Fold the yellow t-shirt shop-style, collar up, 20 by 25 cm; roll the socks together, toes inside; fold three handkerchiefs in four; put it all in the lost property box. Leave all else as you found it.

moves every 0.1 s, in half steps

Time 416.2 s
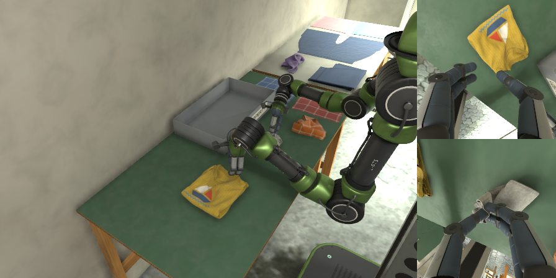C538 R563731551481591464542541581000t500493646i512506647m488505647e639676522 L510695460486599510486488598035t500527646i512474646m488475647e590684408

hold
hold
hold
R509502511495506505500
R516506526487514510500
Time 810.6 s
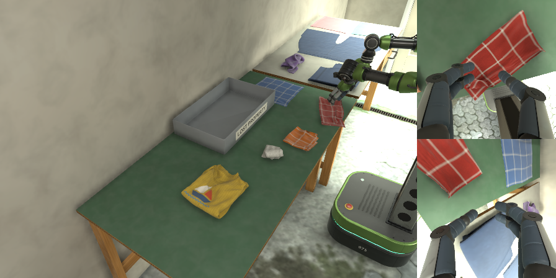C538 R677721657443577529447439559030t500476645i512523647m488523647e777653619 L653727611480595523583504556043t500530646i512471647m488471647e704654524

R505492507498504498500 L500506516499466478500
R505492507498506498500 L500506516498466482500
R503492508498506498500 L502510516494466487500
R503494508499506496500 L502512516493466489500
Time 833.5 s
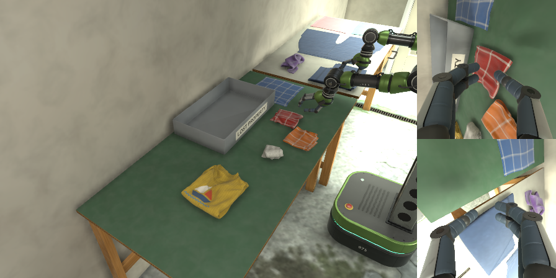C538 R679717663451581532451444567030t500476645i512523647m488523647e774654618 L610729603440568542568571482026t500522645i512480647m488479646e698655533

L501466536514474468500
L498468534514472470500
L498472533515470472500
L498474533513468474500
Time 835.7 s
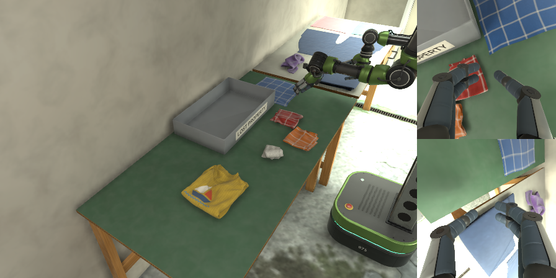C538 R679718663451581532451444567030t500476645i512523647m488523647e774655618 L608718622460586530583521551026t500522645i512480647m488479646e684657544

R502548498e498552500 L502548500e500550500
R502540498e500544500 L502540500e500544500
R502524498
hold
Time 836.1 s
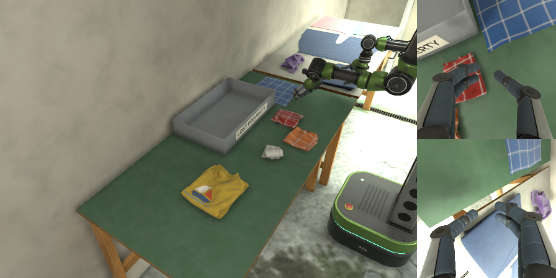C538 R679726663451581532451444567030t500476645i512523647m488523647e774662618 L608726622460586530583521551026t500522645i512480647m488479646e684664544

hold
hold
R486498498494510501500t500495500i500506500m500505500 L505500493496506501500t500505500i500494500m500495500
R467496498488520504500t500486500i500514500m500514500 L509500491494512503500t500508500i500491500m500492500
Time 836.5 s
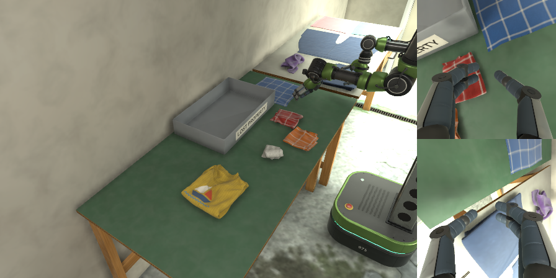C538 R678726663451582532452445569035t500473645i512525647m488525647e774663618 L609726622460587530584522550030t500524646i512477647m488477646e684664544

R451494496485528506500t500479500i500522500m500522500 L510500487492516503500i500492500
R447496497483530506500t500474500i500526500m500526500 L512500486490518503500
R445496497483530508500t500477500i500524500m500524500 L512500486490518503500
R445496497483530508500 L514498486490518503500
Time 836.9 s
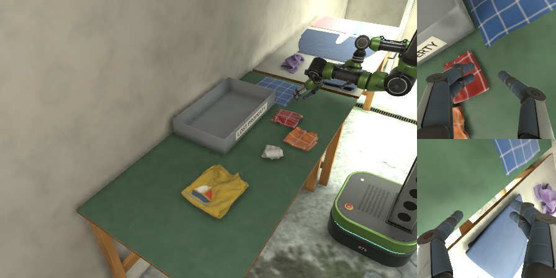C538 R669725663454583532467450580090t500446646i512553647m488553647e768664622 L610726620461587529588526540042t500530645i512471647m488472646e684664544

R445494497483530508500 L512498486491518505500
R445496497483530506500t500497500 L512498486491518505500
R443496497483530506500 L512500486491518505500
R443496497483530506500 L510500487490518503500
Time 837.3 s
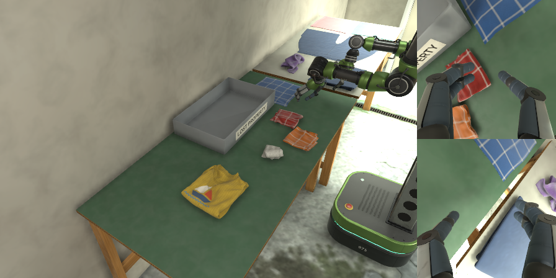C538 R660725662456584532483458589100t500441645i512558647m488558647e761664625 L612726618462588529591530529042t500530645i512471647m488471646e685664543

R441496500483530508500 L510500487490518503500
R443498499483530508500 L511500489490518503500
R441498500483530508500 L511500489490518503500
R441498500483532508500 L511500489490518503500
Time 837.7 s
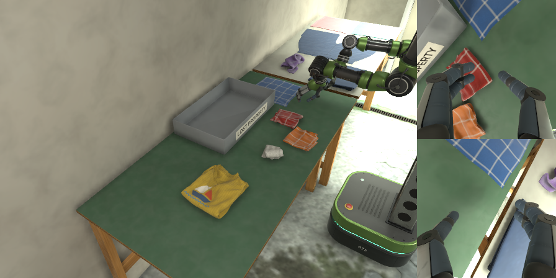C538 R650725663458585531500466594100t500441645i512558647m488558647e754664628 L614726616463589528593533518042t500530645i512471647m488471646e685664543

R441498500483532508500 L511498489491518505500
R439498500483530506500 L509498489491518505500
R437500500483530506500 L511500489490518503500
R434502501484528504500 L511500489492518503500
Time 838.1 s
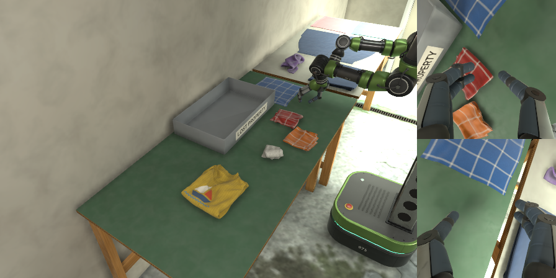C538 R640725663460587530518475595100t500441645i512558647m488558647e747664631 L615727614464589527593536507042t500530645i512471647m488471646e686664543

R428508501486528504500 L511500489492516503500
R424512502488528504500 L511500489492516503500
R420518502488530504500 L511502489492516503500
R420522502488530504500 L511502489492516503500
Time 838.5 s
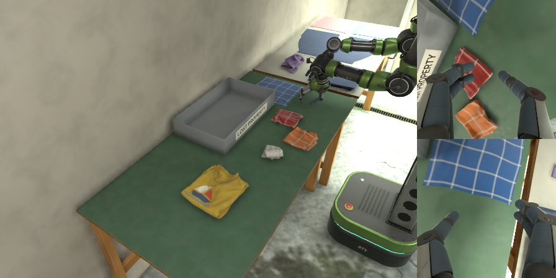C538 R628727663464588530534482592100t500441645i512558647m488558647e736662634 L616727612464590527593538497042t500530645i512471647m488471646e686664543

R422526504488528504500 L509502491492518503500
R424528504488528504500 L509500491492518503500
R432530503488528504500 L509500493492516503500
R440530504488528504500 L507500493492516503500
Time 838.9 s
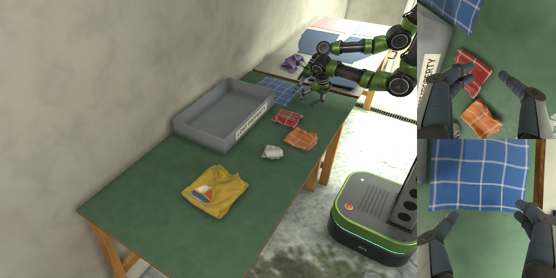C538 R615733664468590530549489587100t500441645i512558647m488558647e723657638 L617727611466590526591539486042t500530645i512471647m488471646e686664543

R454530504488528504500 L507500493492516503500
R466530504488528504500 L503498496492516503500
R478530505 L504498498492514503500
R488530504 L502498500493514505500
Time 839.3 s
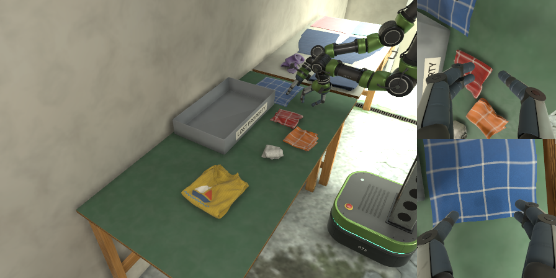C538 R609738665470591529561495579100t500441645i512558647m488558647e714653640 L618727610466591525589540477042t500530645i512471647m488471646e686664543

R492530503498504502500 L502500500495512505500
R498532502 L502498500497512504500
R498534502 L502498500496510502500
R502534502500500500500 L502498500496510502500
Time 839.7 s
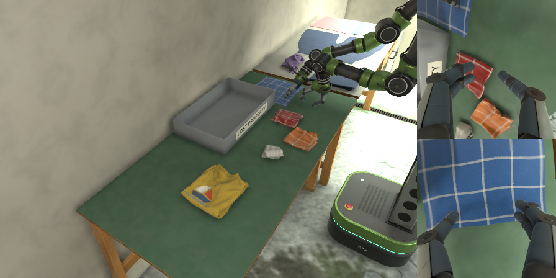C538 R608743666470591529561495579100t500441645i512558647m488558647e709650641 L618727610466591525586541470042t500530645i512471647m488471646e686664543

R500524502 L502498500496508502500
hold
R502502500
hold
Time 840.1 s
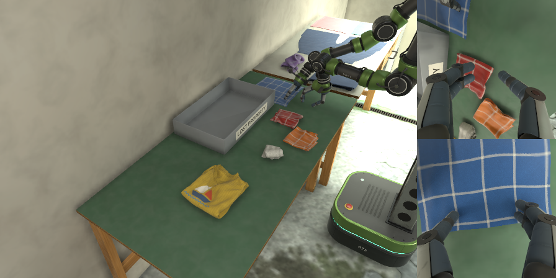C538 R608746666470591529561495579100t500441645i512558647m488558647e706647643 L618727610466591525585541467042t500530645i512471647m488471646e686664544

hold
R508500497
R511500494m500500499
R515502490
R519502488
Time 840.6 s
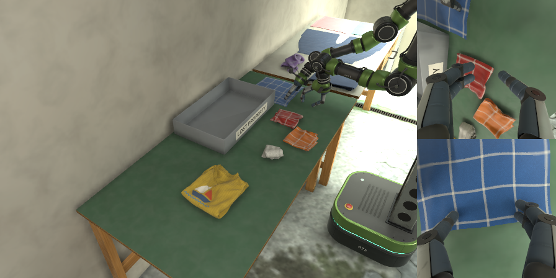C538 R609746666470591529561495579100t500441645i512558647m488558647e707649642 L618727610466591525585541467042t500530645i512471647m488471646e686664544

R522502485
R526502483
R533502478
R539502473t500501500
